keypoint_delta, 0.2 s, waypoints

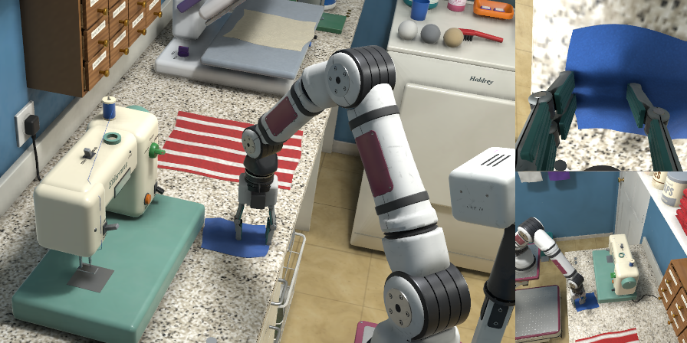R 83 1089 1409, 1 100 0, -100 1 -1, 54. Camera 2011, 5 55 84, 100 -8 0

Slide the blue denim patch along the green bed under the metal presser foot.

R500501500
